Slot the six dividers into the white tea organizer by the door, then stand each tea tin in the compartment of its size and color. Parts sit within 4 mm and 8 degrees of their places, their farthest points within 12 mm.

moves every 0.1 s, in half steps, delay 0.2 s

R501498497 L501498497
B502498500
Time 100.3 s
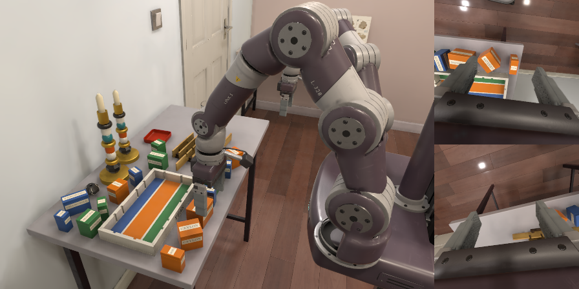C532 R574647555500600500458500409094e588548501 L494639402501600500458500409094e532529377

B506493500
B511485500
B517477499
B523470499
B529464499
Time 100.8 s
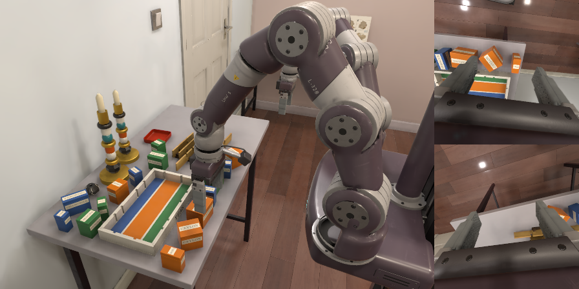C532 R572647561500600501457500409094e586549508 L493639407501600500458500409094e530529384

B533458499
B536453499
B539449499
B541446498
B543444498
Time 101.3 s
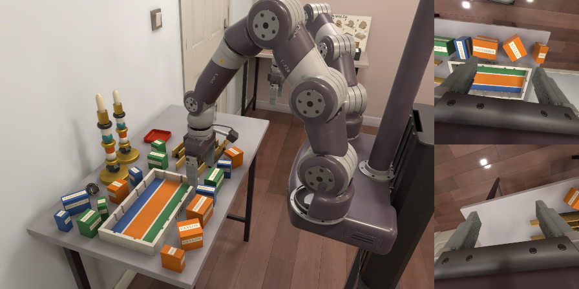C532 R566647590500600500457500410094e580549536 L486639437501600500458500409094e524529412

R502498499 B544443498
B544444499
B543444499
B541447498
B538450498
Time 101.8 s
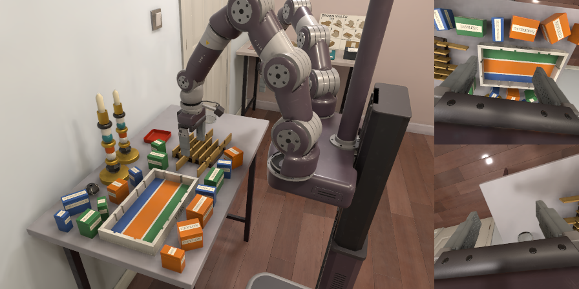C532 R559648627500600500457500410094e572549572 L478639475501600499457500409094e515529449

B536454499
B531459499
B527465499
B522472499
B516480500
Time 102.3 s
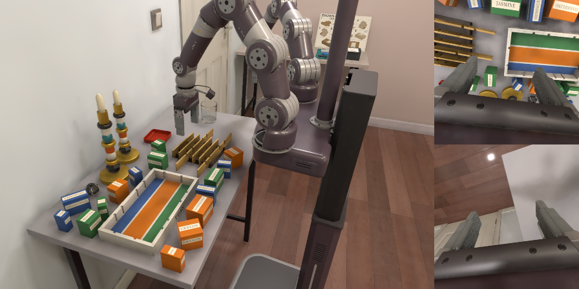C532 R554648656500600500456500410094e567548600 L472639504501600499457500410094e509529478

B510487500
B505494500
hold
hold
hold
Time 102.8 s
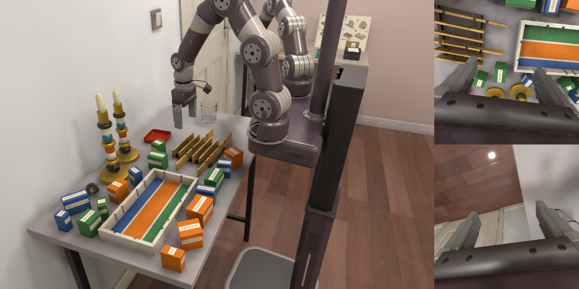C532 R552647663500600500456500410094e565548608 L470639511501600499457500410094e508529485

hold
L501500502
hold
hold
hold
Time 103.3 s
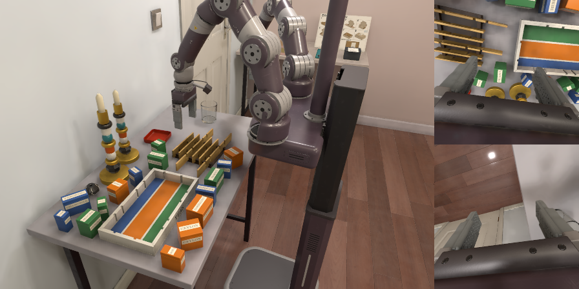C532 R552648663500600500456500410094e565549608 L470639511501600499457500410094e507529486

hold
hold
L510508508500512500500
L520522520500528500460
L536550541500556500460
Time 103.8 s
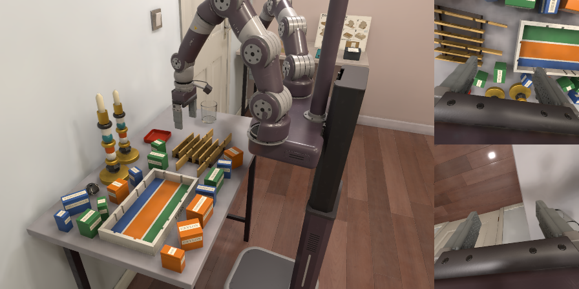C532 R552647663500600500456500410094e565549608 L471640512501600499454500411094e507529486

L551578557500580500460
L560596568501594502463
L563600571503598501500
L565602572502600499500
L565604572502600499500
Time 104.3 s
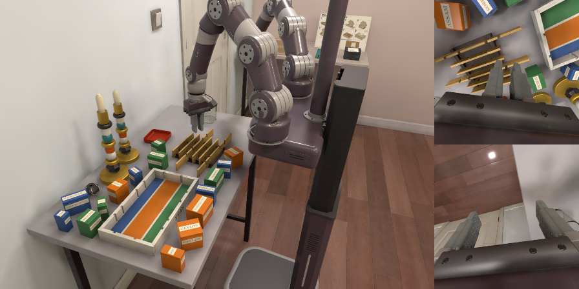C532 R552647663500600500456500410094e565549608 L483660527500600498408499461017e504540504

L562600570504596500500
L557596563504588500500
L543576544503564501500
L525552524502538499500
L512524511
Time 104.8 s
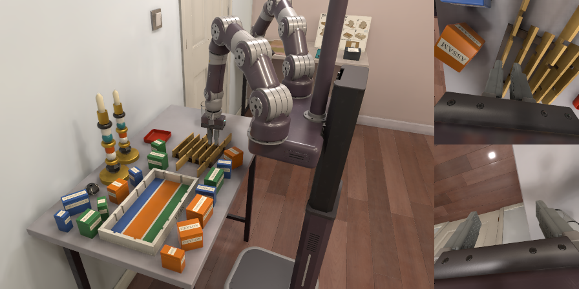C532 R552647663500600500456500410094e565548608 L498685543500600498407501537017e508561525

L504506502503504501500
hold
hold
L500518500
L497538502
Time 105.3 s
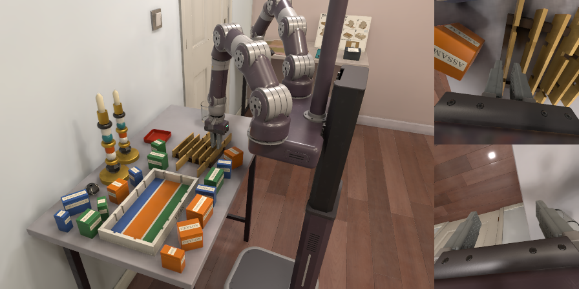C532 R552647663500600500456500410094e565548608 L499689545500600499410500544017e508564527

L498544501
L499536498
L501520497
hold
hold
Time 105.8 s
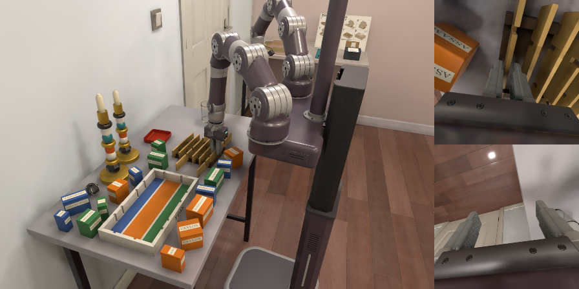C532 R552647663500600500456500410094e565548608 L499698546500600499410500544017e507573530

hold
L501498497500500500483
hold
hold
hold
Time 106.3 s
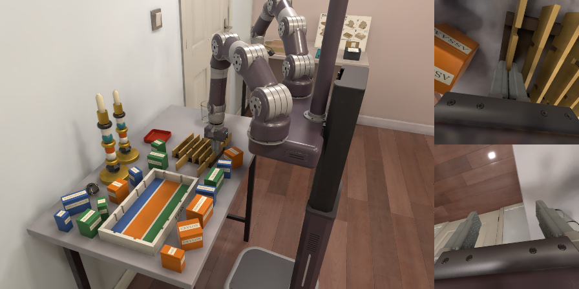C532 R552647663500600500456500410094e565548608 L499698546500600499410500544006e507573530

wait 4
L502498496
hold
hold
hold
L501480497
L498460494
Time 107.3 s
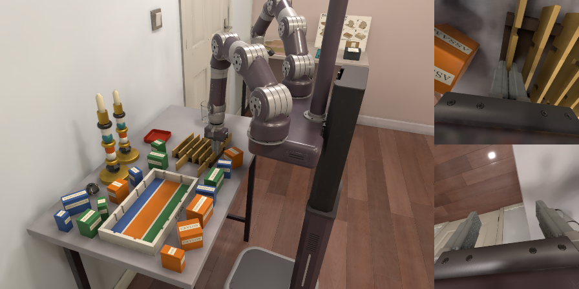C532 R552647663500600500456500410094e565548608 L499698546500600499410500544006e507573530

L491432479
L478418459
L462432429499498498500
L449458402499496498500
L440482389500496500500
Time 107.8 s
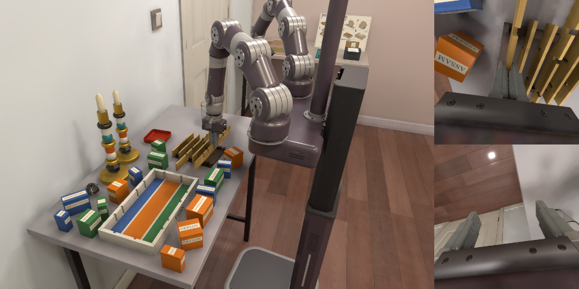C532 R552647663500600500456500410094e565548608 L494682538500600500410500544006e504558520

L438494385498496501500
L438500385498496501500
L440500384498496501500
L439500382498496501500
L439500382500496500500
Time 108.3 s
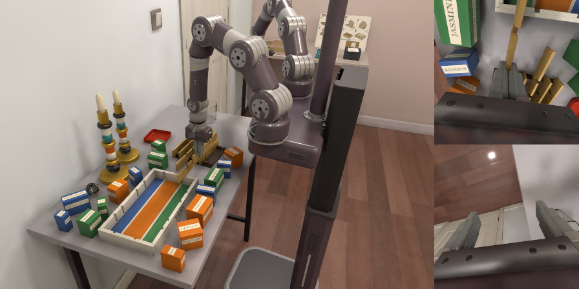C532 R552647663500600500456500410094e565548608 L479680510501600500409501540006e489554501

L437500384500496500500
L437500384500496500500
L438500381498496501500
L439502382498494501500
L442508388
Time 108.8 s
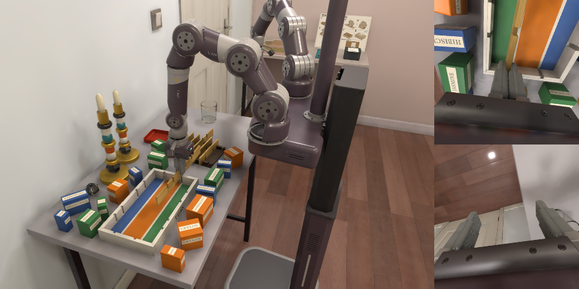C532 R552647663500600500456500410094e565549608 L462680481501600501407501537006e478555476

L447518396498496501500
L460528423
L475532454
L491522479
hold
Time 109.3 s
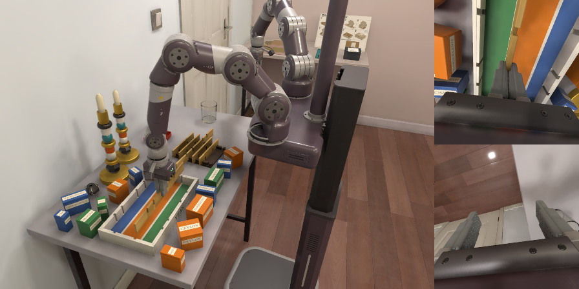C532 R552647663500600500456500410094e565549608 L450685459501600501406501534006e472562460

L501500497
hold
hold
L500506500
L498510501499498498500
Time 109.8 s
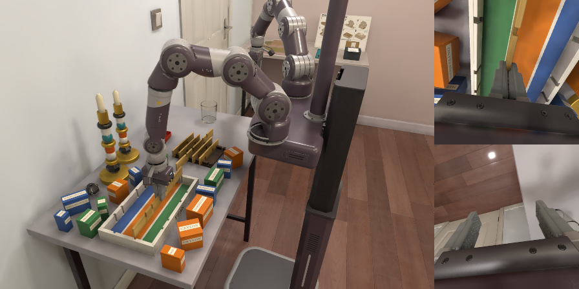C532 R552647663500600500456500410094e565549608 L450686458501600501406500535006e472563459

L498512501
L500514500500500500500
L502522499
L502530499
L502534499
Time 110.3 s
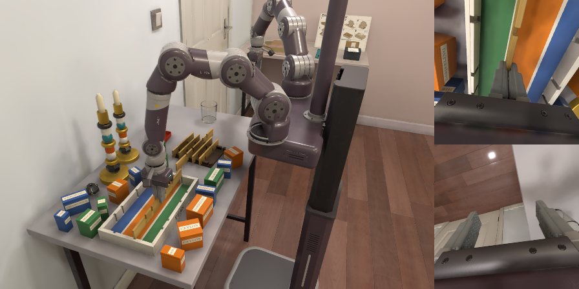C532 R552647663500600500456500410094e565549608 L449690459501600500406501534006e470566460

L502534499
L501530497
L501526497
L501516497
hold
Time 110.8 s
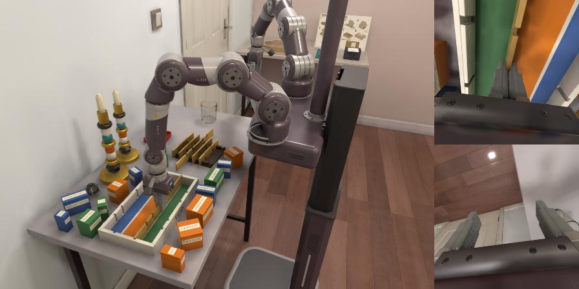C532 R552647663500600500456500410094e565549608 L450698459501600500406501534006e467574460

hold
hold
L502504499
L502502499
hold
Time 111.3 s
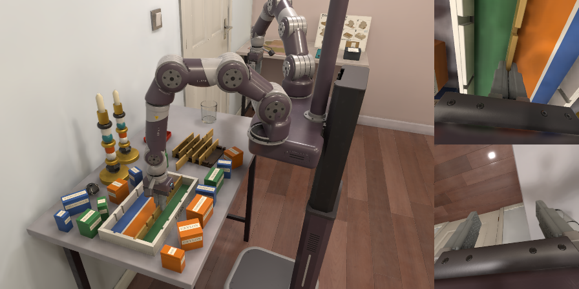C532 R552647663500600500456500410094e565549608 L450698459501600500406501534006e467574460

L501502497500500500511
hold
hold
hold
L502494499
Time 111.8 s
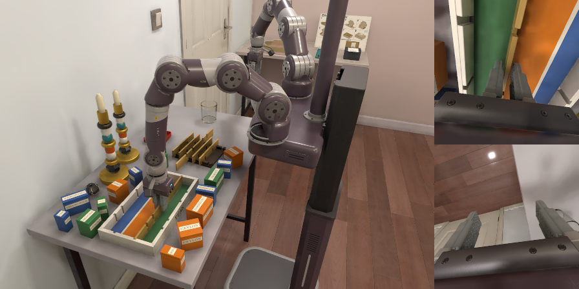C532 R552647663500600500456500410094e565549608 L449699459501600500406501534017e467574460

L502482499
L503464501
L503438505
L506414513
L513402542500502500500
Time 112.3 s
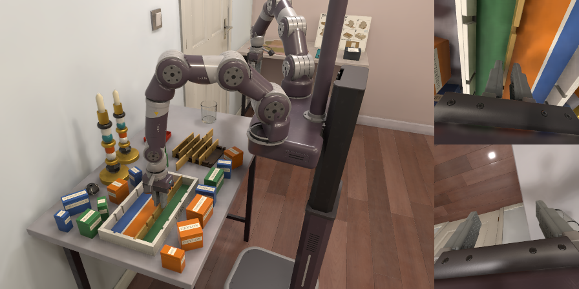C532 R552647663500600500456500410094e565549608 L450692459501600500406501534017e469567460

L520398572
L528400599500504500500
L534408612502504499500
L535434618502504499500
L534458619501504497500
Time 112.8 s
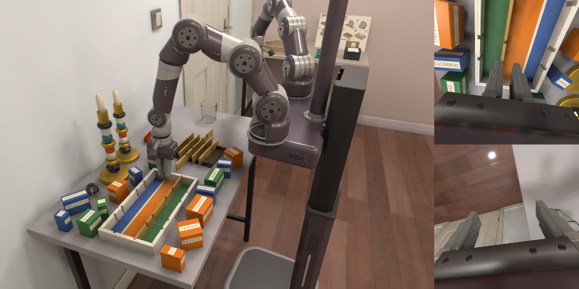C532 R552647663500600500456500410094e565549608 L455667479500600499407500536017e484546474

L534480619
L534494619503504498500
L534500619
L534502619502504499500
L535512618502504499500
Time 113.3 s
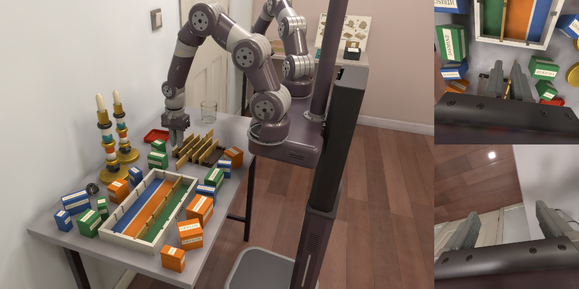C532 R552647663500600500456500410094e565549608 L463661510501600499408501539017e493543492

L535528618503504501500
L532556617504504500500
L532580617503504498500
L532594613502504499500
L530594602503504501500
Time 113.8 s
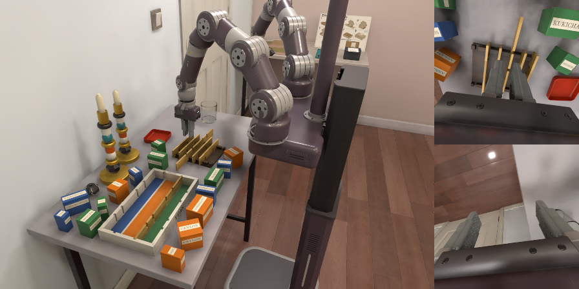C532 R552647663500600500456500410094e565548608 L471672540501600498409502542017e496556513

L522574571
L514550541
L506524517
hold
hold
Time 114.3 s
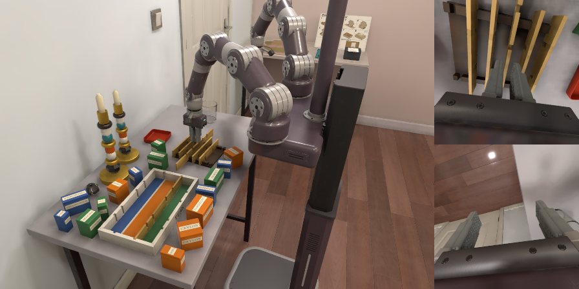C532 R552647663500600500456500410094e565548608 L476689557501600499410501544017e497573526

hold
L502520499
L502538499
L502542496
L501534497
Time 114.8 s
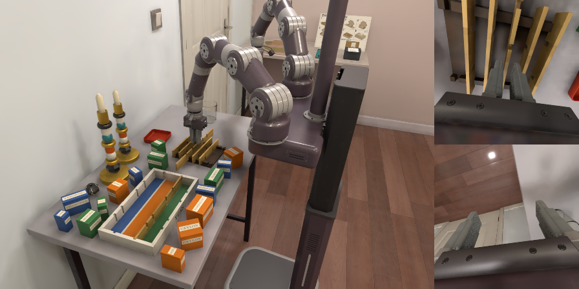C532 R552647663500600500456500410094e565548608 L476693557501600499410501544017e497577526

L501520497
hold
hold
L501498497500500500483
L501498497
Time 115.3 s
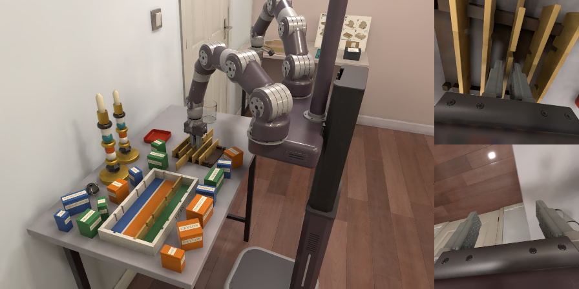C532 R552647663500600500456500410094e565548608 L476698557501600499410501544017e496581527

hold
hold
hold
hold
L501482497
L500464496
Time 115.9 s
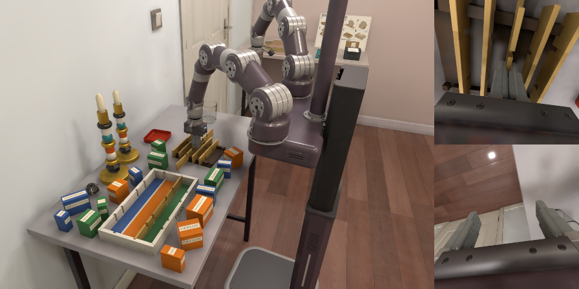C532 R552647663500600500456500410094e565548608 L476698557501600499410501544006e496581527

L495438484500488500500
L488420470500472500500
L476430444500446500500
L465454420500424500500
L457478407499410498500
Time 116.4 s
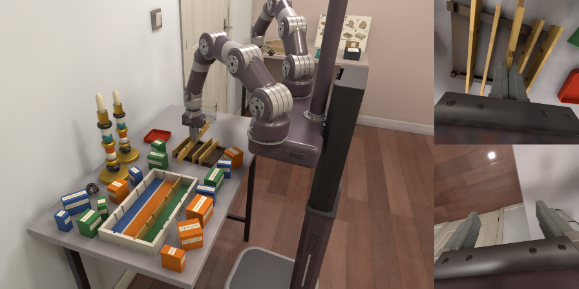C532 R552647663500600500456500410094e565548608 L473683552500600500403500525006e496567521

L454492403499404498500
Re499504503 L456500402497404499500e457486452
L456498402498404501500e460488449
L455498401498404501500e462492444
L453498402500404500500e462496441
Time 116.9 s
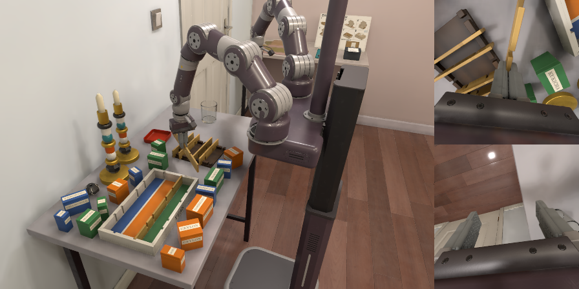C532 R552647663500600500456500410094e565549608 L462680528501600500417501444006e486561507

L456500402500404500500e464500440
L456500402498404501500e466502439
L455500401498402501500e469504437
L453498402498404501500e471504436
L453500402500404500500e472508435
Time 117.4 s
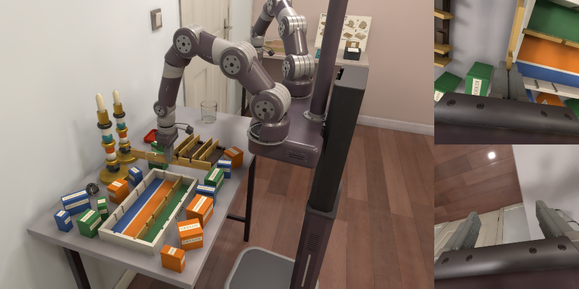C532 R552647663500600500456500410094e565549608 L450680503501600500489501401006e477560491

L454500403500404500500e475508435
L455500401497402499500e475512435
L456500402497404499500e479514438
L458508408498410501500e478522440
L461518418498418501500e480528446
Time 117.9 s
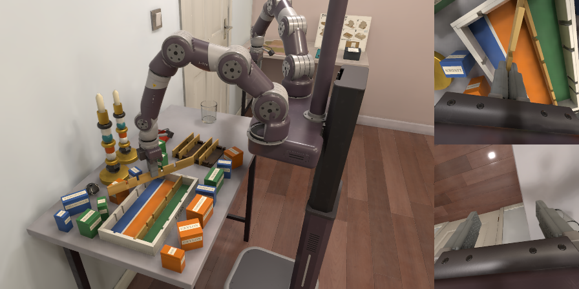C532 R552647663500600500456500410094e565549608 L438680479502600501569499427006e471562474

L471526440498442501500e481532463
L483532463498466501500
L494522483499484503500
hold
hold
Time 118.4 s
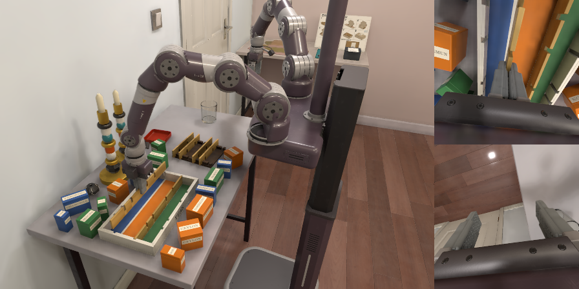C532 R552647663500600500456500410094e565549608 L432687466501600500594499466006e467569465

hold
hold
hold
L501506497
L501512497
L502514499
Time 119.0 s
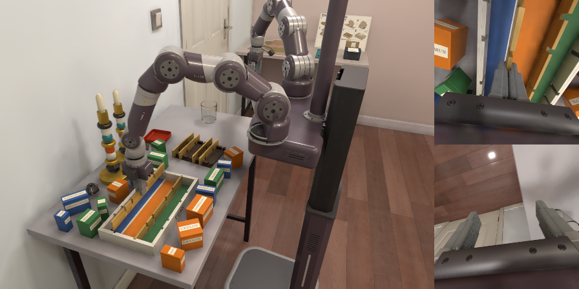C532 R552647663500600500456500410094e565549608 L432687466500600500594500466006e466569465

L502514499500500500500
L502522499
L501530497
L501532497
L501532497
